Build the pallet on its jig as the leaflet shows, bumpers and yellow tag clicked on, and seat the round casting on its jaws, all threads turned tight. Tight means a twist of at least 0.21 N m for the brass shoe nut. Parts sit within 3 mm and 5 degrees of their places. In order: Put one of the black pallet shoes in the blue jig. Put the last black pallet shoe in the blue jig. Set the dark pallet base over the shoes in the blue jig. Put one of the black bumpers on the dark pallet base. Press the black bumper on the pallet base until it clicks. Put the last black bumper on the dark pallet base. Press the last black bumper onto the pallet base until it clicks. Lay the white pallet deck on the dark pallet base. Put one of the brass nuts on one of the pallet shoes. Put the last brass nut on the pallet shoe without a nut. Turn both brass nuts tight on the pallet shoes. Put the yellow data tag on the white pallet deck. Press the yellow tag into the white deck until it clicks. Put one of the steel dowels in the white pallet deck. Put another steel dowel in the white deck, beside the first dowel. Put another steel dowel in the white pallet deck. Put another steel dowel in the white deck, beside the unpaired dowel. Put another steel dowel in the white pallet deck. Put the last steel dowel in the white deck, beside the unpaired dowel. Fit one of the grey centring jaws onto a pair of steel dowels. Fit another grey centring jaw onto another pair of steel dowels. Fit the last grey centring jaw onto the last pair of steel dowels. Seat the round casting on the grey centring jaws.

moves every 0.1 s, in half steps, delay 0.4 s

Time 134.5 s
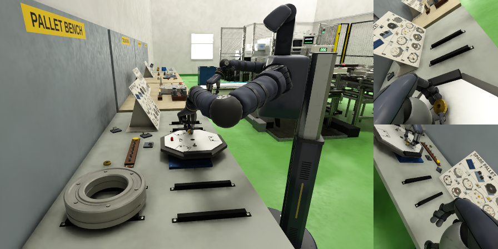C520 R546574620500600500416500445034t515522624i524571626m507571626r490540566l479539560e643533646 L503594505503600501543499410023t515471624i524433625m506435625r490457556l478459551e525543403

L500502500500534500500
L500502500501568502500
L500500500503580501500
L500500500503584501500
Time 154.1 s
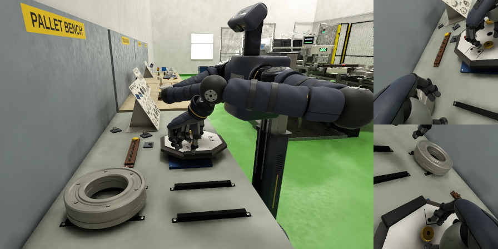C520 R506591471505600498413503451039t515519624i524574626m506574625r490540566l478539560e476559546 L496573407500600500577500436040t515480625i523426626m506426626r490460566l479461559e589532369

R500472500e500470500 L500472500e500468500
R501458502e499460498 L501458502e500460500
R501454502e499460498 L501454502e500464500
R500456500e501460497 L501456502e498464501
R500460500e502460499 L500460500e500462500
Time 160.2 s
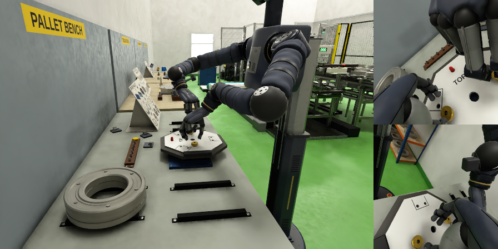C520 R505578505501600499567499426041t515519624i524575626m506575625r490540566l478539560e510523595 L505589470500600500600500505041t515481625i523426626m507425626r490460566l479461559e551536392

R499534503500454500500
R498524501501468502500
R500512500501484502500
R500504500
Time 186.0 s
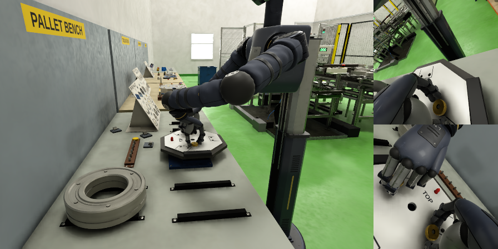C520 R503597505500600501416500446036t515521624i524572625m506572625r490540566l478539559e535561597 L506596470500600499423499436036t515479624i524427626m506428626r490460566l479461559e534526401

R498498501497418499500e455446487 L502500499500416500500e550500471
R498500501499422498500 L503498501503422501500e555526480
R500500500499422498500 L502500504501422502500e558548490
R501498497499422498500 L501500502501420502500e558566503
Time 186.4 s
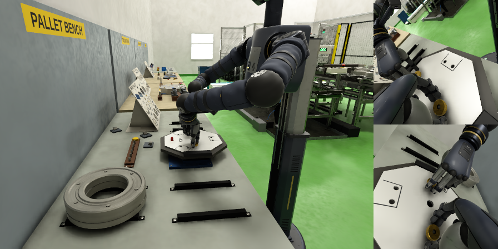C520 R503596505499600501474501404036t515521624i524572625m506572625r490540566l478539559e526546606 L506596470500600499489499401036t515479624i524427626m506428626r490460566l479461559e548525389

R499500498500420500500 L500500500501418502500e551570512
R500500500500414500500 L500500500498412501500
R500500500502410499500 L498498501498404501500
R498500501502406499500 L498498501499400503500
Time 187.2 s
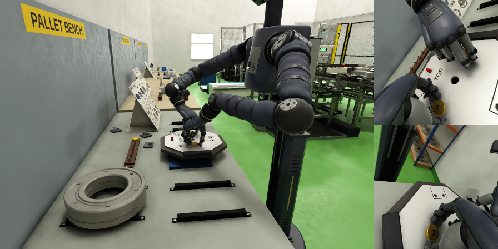C520 R503596505500600500584500445036t515521624i524572625m506573626r490540566l478539559e512537586 L507596470501600500592499462036t515479624i524427626m506428626r490460566l479461559e567545389

hold
Rt500505500i500496500m500495500 Lt500496500i499506500m500505500
Rt500509500i500492500m500491500 L500500500500500500500t500489500m500511500
Rt500505499i499498500m500497499r500500499 Li500507500m500506500
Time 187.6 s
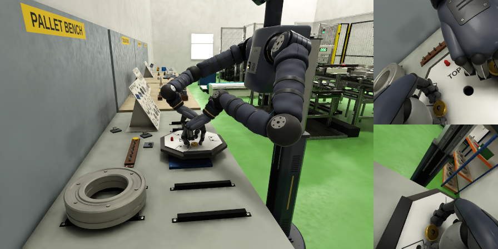C520 R503596505500600500599500486036t515521624i524572625m506573626r490540566l478539559e509535575 L506596470500600500600500506036t515479624i524427626m506428626r490460566l479461559e567556399

Rt500500499i500498500m500497500r499500500 Lt500501500i500507500m500506500
Rt500502499i500499500m500498499 Lt500496498i500503499m500502498
Rt501509498i500495499m500495499r500500499l501500499 Lt501490497i499504498m500506497r500500498l500500498
Rt501515497i499493498m499493497r500500497l501500497 Lt501483496i499504498m500506497r500500497
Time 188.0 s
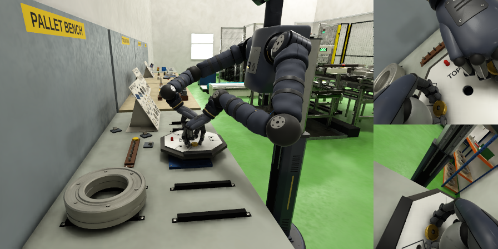C520 R503596505500600500599500486028t515525625i524568625m506568626r490540566l478539559e509535574 L506596470500600500600500506029t515476625i524432626m506432626r490460566l479461559e567556399

Rt501517496i499492498m499492497 Lt501487497i499503499m500505498l501500497
R501500502500506500500r500500497 L501498502500508500500r500500497
R500500500500542500500m500493498r500500497l501500498e507502539 L500498500500544500500r500500497l501499498
R500500500500582500500l501501498 L500500500500584500500i500504499l500500498
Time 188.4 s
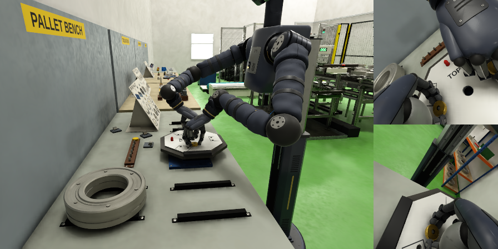C520 R503596505500600500599500485025t515526624i524566625m507566625r490540566l478539559e509535574 L506596470500600500600500506025t515475624i524436625m506436625r490460565l479461559e567556399

R501500502498596501500r500500497l500500498 L501500502500598500500t500487497i500505499m499506498r500500497l500500498
R501500502498594501500r500500497l500500498e529510586 L501500502500598500500t500485496i499506498m499507497l500500498
R500500500500588500500 L501500502502594499500t500484496i499507498r500499497l500499498e471426470
R500500500500584500500t503515496r500501497l500501498 L500498500502586499500l500499498e454424481
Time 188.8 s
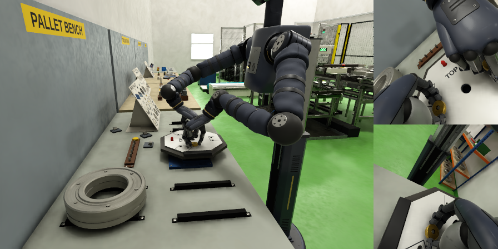C520 R503596505500600501596500472022t514527624i524565625m506565625r490540562l479540556e510535578 L506596470500600500600500491024t516474624i523435625m507436625r490460562l479460556e567553395

R501500502498580501500 L499498498502580499500l500499498e447434494
R503500501498576501500e532518544 L499498498502578499500r500499499
R500500500498574501500 L497498499500576500500
R502500499500576500500t504515496r500501499l500501499 L498498501500578500500
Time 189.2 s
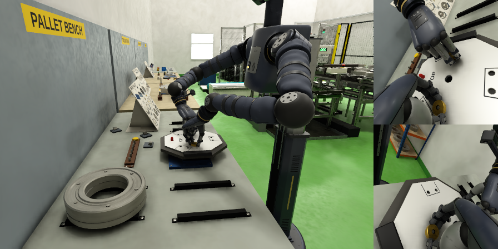C520 R503596505500600501555501416022t514527624i524565625m506565625r490540559l479540553e515537595 L507596470500600499568499427023t515473624i523436625m505436625r490460559l479460553e565536386

R502500499500580500500 L500498500502584499500t498485496r499499499l500499499
R502500499500584500500 L500498500502590499500
R502500499500592500500r499502499 L500498500500596500500e433510553
R502500499500600500500 L501498502498604501500
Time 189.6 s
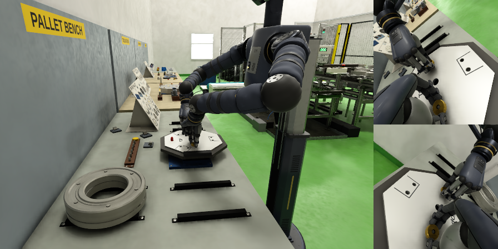C520 R503596505499600500499500400022t514527624i524565625m506565625r490541557l478541552e522540605 L506596470500600499516499401023t517473624i524435625m506436625r490459557l478459551e555527386

R500500500500604500500 L501498502497608499500
R500500500502606499500 L500498500497608499500e432498572
R501500497503604501500 L500498500497606499500e433484571
R501500497503596501500t502512497i499495498m500495498 L500498500497600499500t498489497i499506498m500506498r500499500
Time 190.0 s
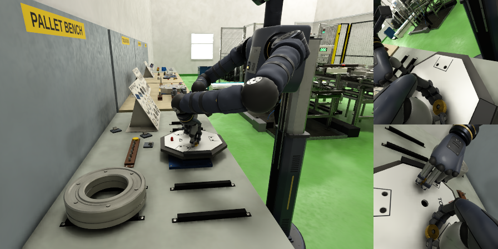C520 R503596505500600500440500420022t514527624i524565625m506565625r490542556l478542551e529551605 L506596470499600500451500413023t517472624i524434625m506435625r490458556l478458551e543529395

R502498499503562501500t501504499i500498499m500498499 L498498501497564499500t500496499i500502499m500502499
Rt500499500i500501500m500501500 Lt500501500i500499500m500499500r500501500
Rt501498500i500502500m500502500 L500498500t500503500i500498500m500498500r500501500
R500500500502500499500t501497500i500504500m500503500 Lt500504500i500497500m500498500
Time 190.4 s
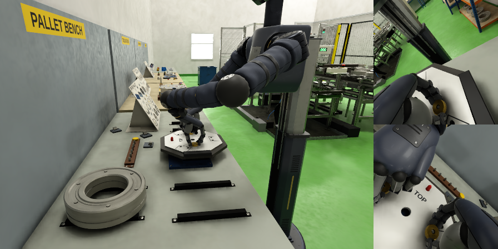C520 R503596505500600499401500486022t514527624i524565625m506565625r490543556l478542551e537565588 L506596470499600501403499475023t516472624i524435625m506435625r490458556l478458551e528528409

Rt501496500i500505500m500504500 Lt500505500i500497500m500497500
Rt500496500i500505500m500505500r500498504l501498502 Li500496500m500496500r500500503l500502504
Rt500498500r500499503l501497503 Lt499503500r500501504l500501503
Ri499501500r500498507l500499504 Lm501498500r500501507l501502506
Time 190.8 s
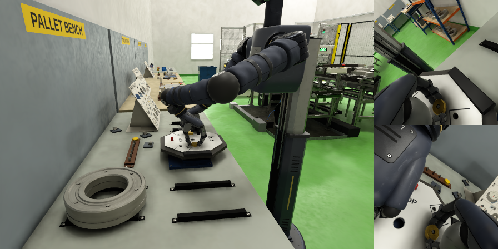C520 R503596505499600500401499513026t514525624i524566625m506566625r490543556l478542551e539569580 L506596470500600500400500502026t516473624i524432625m505433625r490458556l478458551e525528414

Rr500500504l500499503 Ll501501502
R502500499500498500500 L501500502500498500500r500501504l501502503
R502500499500484500500r500500502l501500502 L500500500500484500500r500500502l501501503
R500500500500466500500r500500502l501500502 L500500500500466500500r500500502e512498480
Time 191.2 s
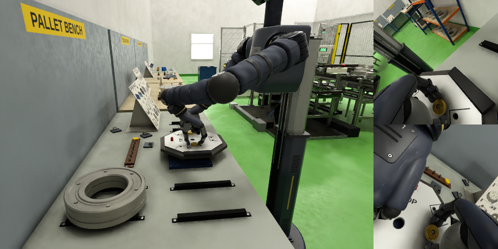C520 R503596505499600500401499513035t515521624i524572625m506572625r490542558l479540553e539569579 L506596470500600500400500503035t516478624i524428625m505429625r490459559l478459553e525528414

R499502503500438500500r500500502 L500502500500438500500r500500502
R501500502500414500500r500500502l500500502e475454585 L500500500500412500500l500500501
R501500502500404500500l500500502 L502498499503400501500
R500500500499402498500r500499501 L502498499503398501500e563496431
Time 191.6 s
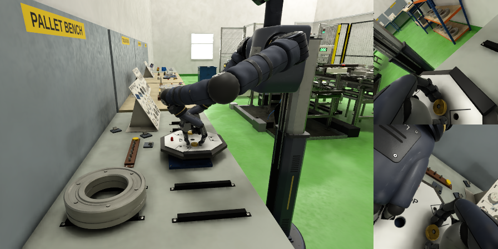C520 R503596505499600500400499508035t515521624i523572625m506572625r490541563l478539556e539569581 L506596470500600500400500497036t515479624i524428625m506428625r490460564l479461557e525528413

R500500500499402498500r500499501 L501500497500398500500
R501500502499402498500 L499500498500400500500
R499500503499406498500 L500500500503404501500
R498500501497412499500 L500500500502410504500
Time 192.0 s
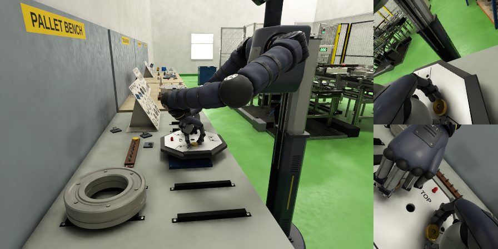C520 R503597505499600501412500452035t515522624i523572625m506572625r490541565l478539559e534560596 L506596470500600499419499442036t515479624i524428625m506428625r490460566l479461559e534529403

R500500500497418499500e457440491 L501500502501416502500
R498500501499422498500 L503498501503420501500e551510478
R498498501499424498500 L503498501501422502500e559538487
R500498500499424498500 L503500501500420500500e560558498
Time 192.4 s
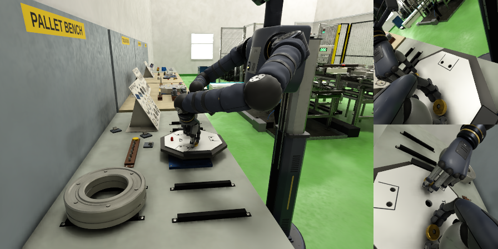C520 R503597505500600501467501406035t515522624i523572625m506572625r490540566l478539559e525545606 L506596470501600499481499402036t515479624i524428625m506428625r490460566l479461559e548527390

R500500500500422500500 L500500500500418500500e557570511
R499500498500416500500 L500500500499414503500
R499500498500408500500 L498500501499406503500
R500500500500402500500 L497500499499400503500
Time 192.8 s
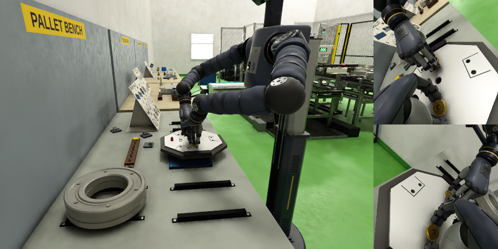C520 R503597505500600500527500404035t515522624i523572625m506572625r490540566l478539559e517536602 L506596470500600499542499409036t515479624i524428625m506428625r490460566l479461559e560530385

R498500501503402501500 L498500501498398501500
R500500500503428501500 L501498502498424501500
R500500500503468501500e490488469 L501500502498464501500
hold
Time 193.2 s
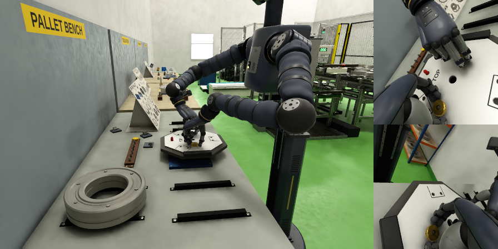C520 R503597505500600500579500439035t515522624i523572625m506572625r490540566l478539559e512535588 L506596470500600500589500454036t515479624i524428625m506428625r490460566l479461559e569545389

R498500501500500500500m500499500 Lt500499500i500501500m500501500
Rt500508500i500492500m500491500 L502500499t500491500i500509500m500509500
R500500500t500502500i500500501m500499500 Lt500498500i499501500m500501500
Rt501507499i500497500m500497499r500500498l500500499 Lt500492499i499504500m500504499r500500498l500499499
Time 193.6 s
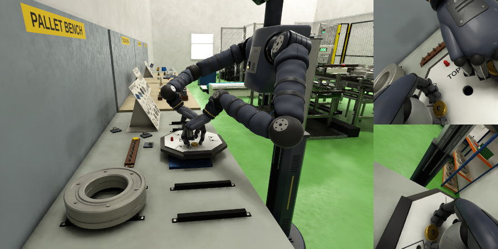C520 R503596505500600500599500485035t515522624i523572625m506572625r490540566l478539559e508533575 L506596470499600501600501506036t515479624i524428625m506428625r490460566l479461559e569558400

Rt500499500i500495500m500495500r501500500l501500500 Lt501488497i499504499m500504498r500500497l501500498
Rt500499500i500494500m500495500r500500501 Lt501485496i499507498m499507497r500500497l501500497
Ri500495500m500496500r500500501 Lr500500497l501499497
Rt501504499i500499499m500499499 Lt501485496i500506498m500506498r500500497l501500497
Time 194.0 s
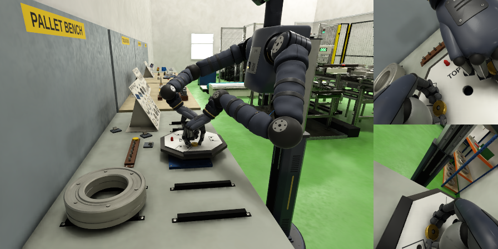C520 R503596505500600500599500485027t515525624i524568625m506567625r490540566l478539559e508533574 L506596470500600500600500506027t515475625i524433625m506433626r490460566l479461559e569559400

Rt501511498i500497498m500497498r500500498l500500499 Lr500500497l500500498
Rt502516496i499494498m500494497r500500497l500500497 Lr500500497l500500498
Rt501516496i499493498r500500497 Li499505499r500499497l500500498
R500500500500526500500m500493498r500500497l501500497 L498498501500528500500l500499498
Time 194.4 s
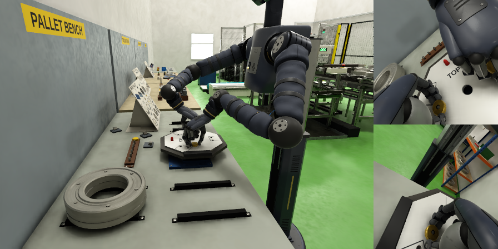C520 R503596505500600500599500485026t515524624i524565626m506565626r490540566l479539559e508533574 L507596470500600500600500506024t515473624i523434625m506434624r490460563l479461556e569559400

R500500500500568500500i499493498r500500497l501501498 L498498501500572500500
R501500502500592500500r500500497l501501498e522512585 L498500501500596500500r500499498l500499499
R501500502498596501500r500500497l500500498 L498500501502600499500
R500500500498592501500 L498498501502596499500
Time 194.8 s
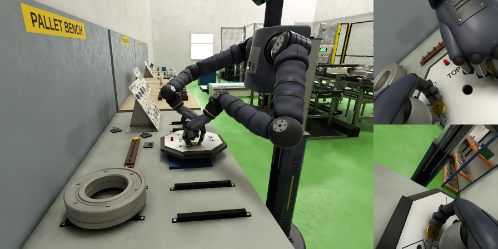C520 R503597505500600500599500485023t515527624i524565625m506564625r490540564l479539557e508533574 L507596470500600500600500506023t515473624i524435625m507435624r490460559l479461553e569559400

R500500500500586500500t503514496r500501497l500500498 L499498503502588499500r499499499l500499499e459426474
R501500502500580500500 L498500501503584501500e444424484
R501500502498578501500 L497500499503580501500e444440498
R503500501498576501500r499501498l500501499e540534538 L497498499500578500500
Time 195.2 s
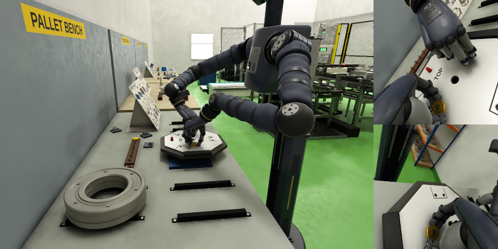C520 R503597505499600501573501431022t514527624i524564625m506565625r490540560l479540554e512535590 L507597470500600499584499446023t516473624i523435625m506435624r490459557l479460552e569544389

R501500502500576500500 L498498501500580500500
R503500501500582500500e541552514 L501498502502586499500
R502500499500588500500t504514497m499492497r500502499l500501499 L501498502502592499500t498486496i499506498r500499499
R500500500500594500500 L501498502499598498500
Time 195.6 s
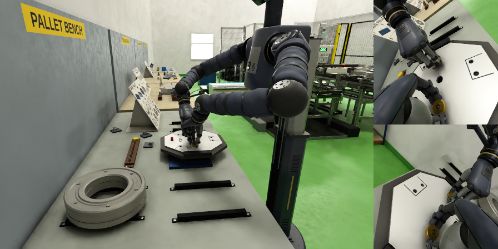C520 R503597505499600501519501402022t514527624i524564625m506565625r490541558l479540552e518535603 L506597470500600499535500406023t517472624i524434625m506435624r490458556l478459551e558529385

R500500500501600502500 L501498502499604498500
R502500499501604502500 L501498502499606498500e427502568
R502500499501604502500 L501498502500606500500
R502500499503604501500 L501498502500608500500
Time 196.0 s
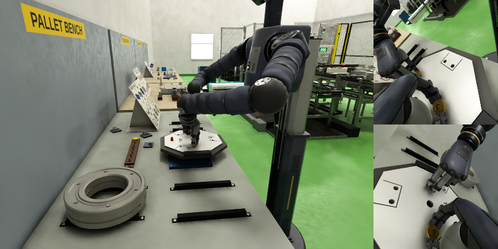C520 R503597505500600500458500409022t514527624i524564625m506565625r490542556l478541551e527547606 L506597470499600500472500404023t517472624i524434625m507434624r490458556l478459551e548530391

R502498499502602499500e522550396 L501498502497606499500e445490567
R502498499502570499500 L500498500497570499500
R502498499503528501500 L500498500497528499500
hold
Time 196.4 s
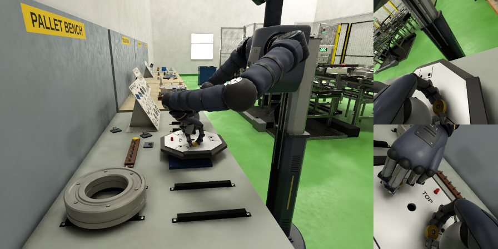C520 R503597505500600499407500463022t515527624i524564625m506564625r490543556l478542551e535562594 L506597470499600501412500452023t516472624i523434625m507434625r490457556l478459551e533531405

hold
hold
hold
L502496499
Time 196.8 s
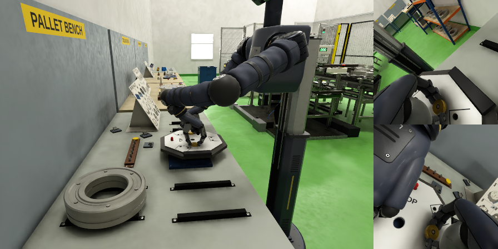C520 R503596505500600499401500513022t515527624i524564625m505564625r490543556l478542551e539569580 L506597470500600500400500502023t516472624i523434625m507434625r490457556l478459551e525530414

R504498498
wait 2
Rt501509498i499496499m500496498 Lt499492498i500504499m500504498
Rt500501500i500499500m500499500 Lt500499500i500501500m500501500
Rt500499500i500501500m500501500 Lt500501500i500499500m500499500
R502498499t500497500i500502500m500502500 Lt500502500i500497500m500497500
Rt500496500i500503500m500503500 Lt500503500i500496500m500496500
Rt500495500i500505500m500506500r500499501l500499501
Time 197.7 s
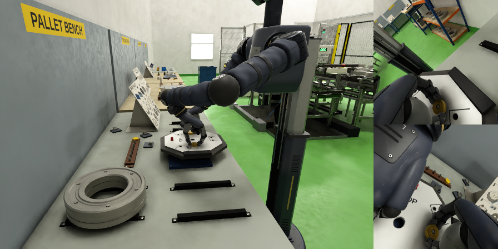C520 R503596505500600500401500513023t515527624i524565625m505565625r490543556l478542551e539569579 L506596470500600500400500503024t515472624i524434625m507434625r490457556l478459551e525530414

Rt500497500m500506499r500499502 Lt500503500i500499500r500500501l500500501
Rm501504499r500498506l501498505 Li500499500m500499500r500502504l500500503
Rm501501500r500499504l501499504 Lt500502500m500499500r500501504l500501503
Rl501498504 Lm500499500r500502507l501502506
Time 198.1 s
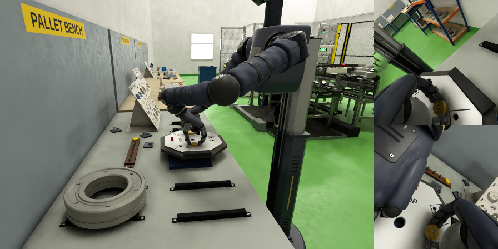C520 R503596505500600500401500513029t515524624i524568625m505568626r490543556l478542551e539569579 L506596470500600500400500503030t515475624i524430625m507430625r490457556l478459551e525530414

R500500500500494500500r500498503l501498503 L501500502500494500500t500501500i500499500l501501503
R500500500500480500500r500498504l501499503 L501500502500480500500m500499500r500500504l500500503
R500500500500458500500l500500502 L500500500500458500500r500500502l500500502
R500502500500430500500r500500502e479466572 L500500500501428502500r500500502
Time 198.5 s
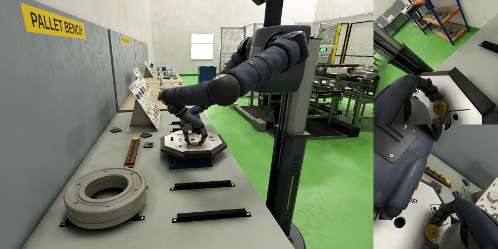C520 R503596505500600500401500513036t515521624i524572625m506573625r490541561l479540555e539569579 L506596470500600500400500503034t515477624i524429625m507429625r490459559l478459554e525530414

R500500500500410500500r500501501l500501501 L500500500501408502500
R501498502500402500500r500501501 L500500500502400499500l501500501e559500435
R501500502499402498500r500501501 L500500500502398499500
R501500502499402498500l500500501 L500500500501398502500
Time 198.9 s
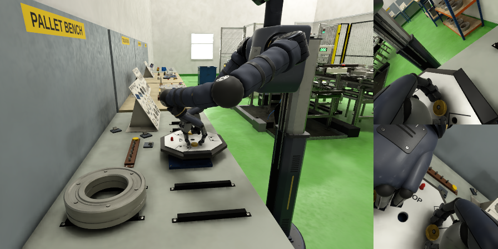C520 R503596505500600500401500489036t515521624i524572625m506573625r490539565l479538558e538568584 L506596470500600499402500479035t515478624i524428625m507428625r490459564l478460558e527531411

R501500502499404498500 L502500499501400502500l500501501
R500500500497408499500 L501498497503406501500e562482447
R498500501497412499500i500501500 L500498500503410501500
R498500501499418498500e455442487 L500500500501416502500
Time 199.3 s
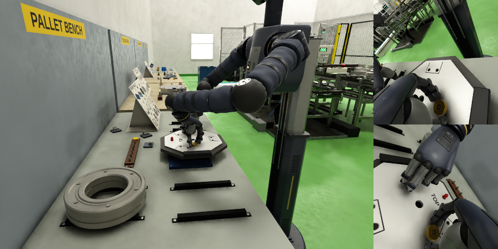C520 R504597505500600501433501426036t515521624i524572625m506572625r490540566l479539559e532555601 L506596470500600499444499417036t515478624i524428625m507428625r490460566l479460559e539531399

R498500501499420498500 L501500502501418502500e555516480
R498500501499420498500 L502498504501418502500e563548492
R500498500500420500500 L504500503501418502500e564568505
R499498498500418500500i500499500 L500500500501416502500e560582520
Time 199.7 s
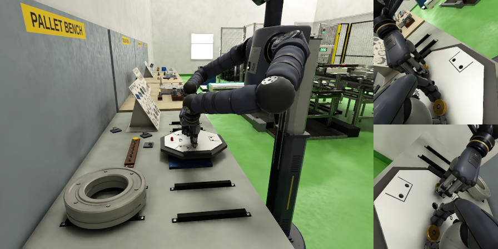C520 R504597505499600500495500400036t515521624i524572625m506572625r490540566l479539560e523541606 L506596470501600499511499401036t515478624i524428625m507428625r490460566l478461560e553528388

R499500498502410499500 L499500498500408500500
R500500500502404499500 L499500498498400501500
R500500500500402500500 L498500501498398501500
R500500500500412500500 L498498501498406501500
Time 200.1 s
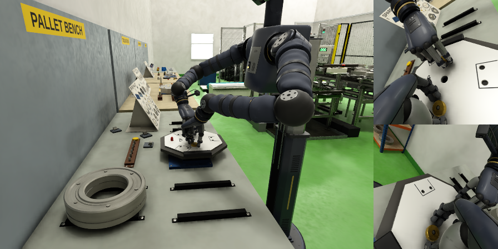C520 R503596505499600500553500415036t515521624i524573625m506572625r490540566l479539560e516535598 L507596470500600500567500426036t515478624i524428625m507428625r490460566l478461560e565537386

R498500501501448502500 L500498500498444501500
R498500501503482501500 L503500501498482501500
hold
Rt500504500i500495500m500495500 Lt500496500i500503500m500505500
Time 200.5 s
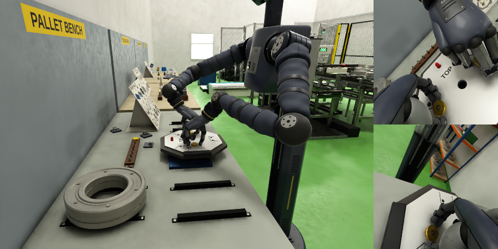C520 R504596505500600499596500471036t515521624i524572625m506572625r490540566l479539560e510534581 L506596470500600501599500490036t515478624i524428625m507428625r490460566l478461560e572554396

Rt500508500i500492500m500492500 Lt500490500i500510500m500511500
Rt500505499i500498499m500497499l500500499 Lt500498500i500503500m500502500
Rt500499500i500497500m500497500l501500500 Lt500496499m500500499r500500499l500499499
Rt500501500m500499500 Lt501491497i499500499m499501498r500500497l501500497
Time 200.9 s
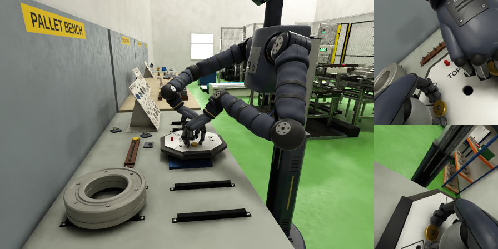C520 R503596505500600500599500486036t515521624i524572625m506572625r490540566l479539560e509533574 L506596470500600501600500506035t515478624i524428625m507428625r490460566l478461560e572561402

Rt501508499i499495500m500495499r500500499l500500499 Lt501485496i499504499m499505498
Rt501514497i499493498m500493497r500500497l500500497 Lr500500497l501499497
Rt501516496i499493498m499493497 Lt501487497i499505499m500505499r500500497l501499497
R500500500500510500500t501516496i499492498m499493498r500500497l501501497 L497500499500510500500t501487497i499505499m500505499
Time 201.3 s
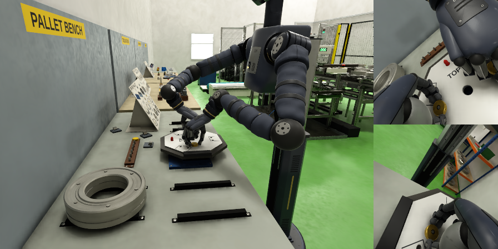C520 R503596505500600500599500486027t515524624i524567625m506567625r490540566l479539559e509533574 L507596470500600500600500506027t515474624i524432625m507432625r490460565l478461559e572561402

R500500500498548501500r500500497l501501497e506500546 L497500499498548501500r500500497l500500498
R500500500498584501500 L498500501498586501500t501486497i500505499l500500498
R500500500500598500500t502516496i499493498m500494498r500500497l500500498 L498500501500602500500r500499497l500500498
R500500500500598500500r500500497l500500498 L498500501502602499500l500499498
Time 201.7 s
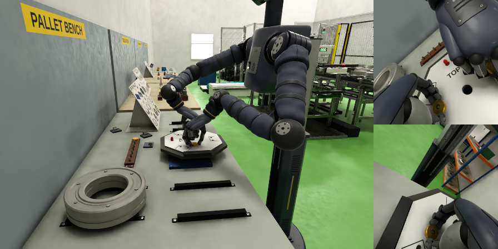C520 R503596505500600501599500485023t515526624i524564625m506564624r490540563l479539557e509533574 L507596470500600500600500505024t515472623i523433625m506434624r490460561l479460555e572561402

R500500500497592499500 L498500501502596499500r500499498l500499498
R501500502497588499500r500501498l500501498e526498567 L498500501502592499500e449430480
R501500502498584501500e526502554 L498500501502590499500e435430489
R503500501500582500500e540534542 L498500501502586499500t500486496r500499499l500499499
